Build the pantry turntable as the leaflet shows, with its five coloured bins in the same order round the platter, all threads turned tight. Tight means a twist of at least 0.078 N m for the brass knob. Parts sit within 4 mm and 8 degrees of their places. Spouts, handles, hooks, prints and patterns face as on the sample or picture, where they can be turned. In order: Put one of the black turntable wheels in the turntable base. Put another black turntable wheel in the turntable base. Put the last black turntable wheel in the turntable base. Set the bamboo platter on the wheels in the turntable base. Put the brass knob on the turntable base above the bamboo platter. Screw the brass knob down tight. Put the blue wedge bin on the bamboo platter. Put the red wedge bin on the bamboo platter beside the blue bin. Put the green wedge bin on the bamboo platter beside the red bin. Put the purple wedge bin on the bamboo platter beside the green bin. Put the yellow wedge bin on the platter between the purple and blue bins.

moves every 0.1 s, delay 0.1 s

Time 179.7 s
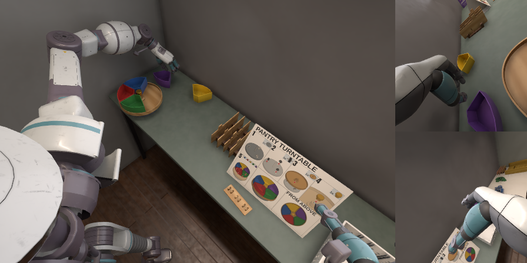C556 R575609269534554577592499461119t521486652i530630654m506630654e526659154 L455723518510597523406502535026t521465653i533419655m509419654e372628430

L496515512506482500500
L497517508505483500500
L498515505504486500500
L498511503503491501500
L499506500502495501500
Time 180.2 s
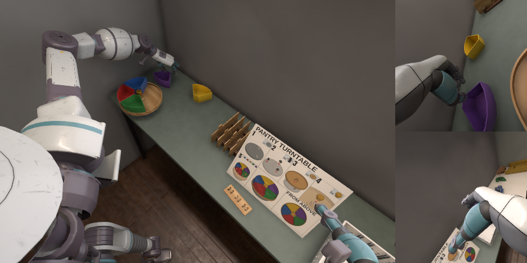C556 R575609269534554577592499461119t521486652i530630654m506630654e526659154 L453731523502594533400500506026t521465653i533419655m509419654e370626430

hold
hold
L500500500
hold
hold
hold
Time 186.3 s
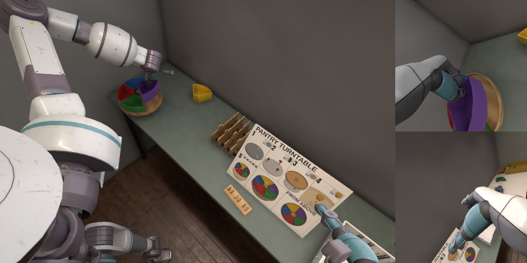C556 R575609269534554577592499461119t521486652i530630654m506630654e526659154 L432710476466594499507501400000t521452652i533435654m507435654e363590421

L501513500t502474490i497515494m500512494
L501514500
L500516500e505509505
L500518500e504510505
L500520500500500499500
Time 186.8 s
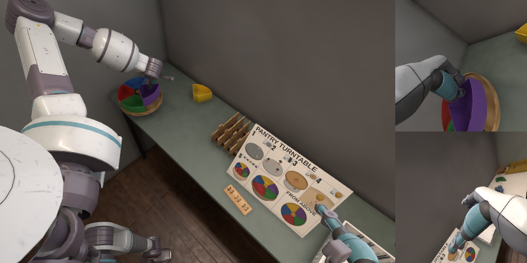C556 R575609269534554577592499461119t521486652i530630654m506630654e526659154 L432718477466594501506503400000t521453653i533435655m508434654e366594424

L500520500
L500517500
L500514500t502480492i498511495m500510495
L500511500t501493498i499504499m500503499
L500509500t500501500i500499500m499500500
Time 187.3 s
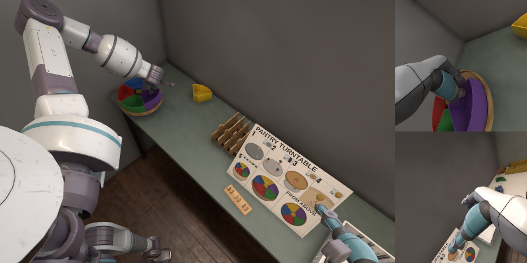C556 R575609270534554577592499461119t521486652i530630654m506630654e526659154 L432727477467594501506503400000t521453653i534435655m508434654e370597427

L500506500m499499500
Li500499500
Lt500500499m500499500
Lt500502500i499497500m500497500
Lt500507500i500491500m501491500
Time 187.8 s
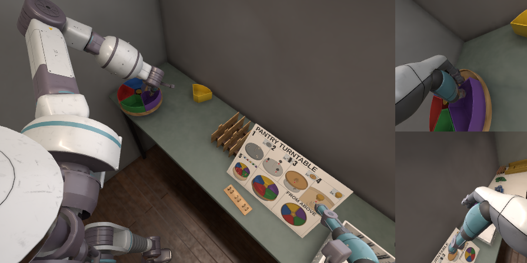C556 R575609269534554577592499461119t521486652i530630654m506630654e526659154 L432729477467594501506503400003t521456653i533432655m507432655e371597427

Lt500511500i500486500m501489500
Lt501510500m501489500
Lt501505500
Lt501501501
L500499500
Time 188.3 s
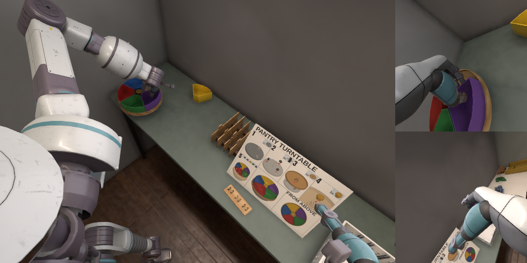C556 R575609269534554577592499461119t521486652i530630654m506630654e526659154 L432729477467594501506503400027t521466653i533419655m508419654e371597427

L500492500t500499500
L502483501m501500500
L511474505500502496500
L521470509500505491500
L533476513500507487500e485501492
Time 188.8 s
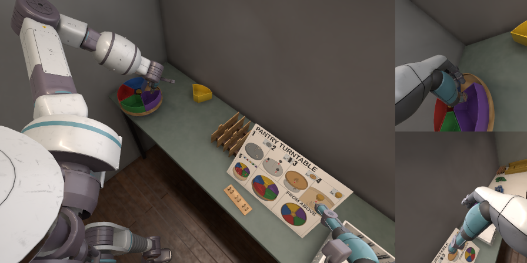C556 R575609269534554577592499461119t521486652i530630654m506630654e526659154 L437719479473596502503503400026t522465653i533419655m509419654e366594424

L542485517499507484500e491509498
L546493519499507484500e499513503
L547496521499507484500e503514505
L548500521498508484500e507516507
L548501520498508483500
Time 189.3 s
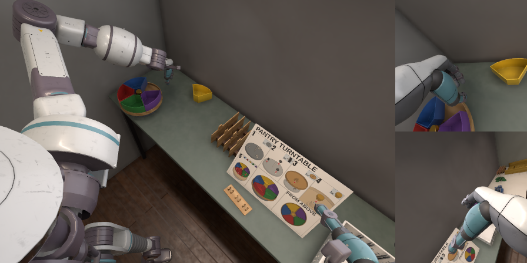C556 R575609270534554577592499461119t521486652i530630654m506630654e526660154 L462714489502600501490501401026t521465653i533419655m509419654e366600425

L547504520498507483500
L546508520497507483500
L546513520497507483500
L545518520497507484500
L541526518496507484500
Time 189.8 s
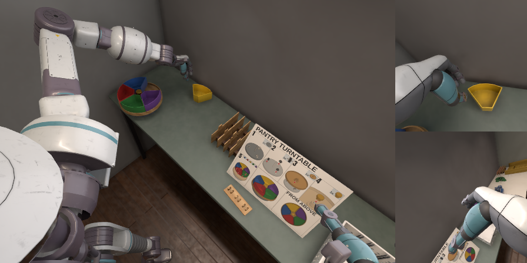C556 R575609269534554577592499461119t521486652i530630654m506630654e526659154 L489719499531595492476500403026t521465653i533419655m509419654e378610432

L534531516496507485500
L521531511497506488500
L510526506498504491500
L503515502
L500504500500500498500
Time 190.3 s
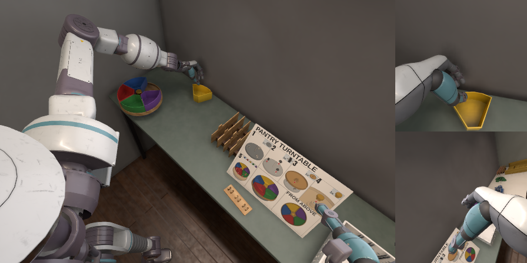C556 R575609270534554577592499461119t521486652i530630654m506630654e526659154 L500733503547587483467499406026t521465653i533419655m509419654e390618437

hold
hold
hold
hold
hold
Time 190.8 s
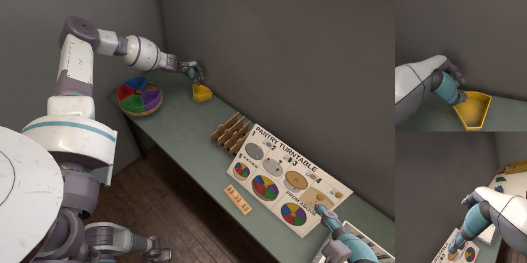C556 R575609269534554577592499461119t521486652i530630654m506630654e526659154 L500733503547587484468500405026t521465653i533419655m509419654e389619436

hold
hold
L500509501
L500518501t500499500i500503499m500502500
L501520501t500496500i500507499m500505500
L501518501
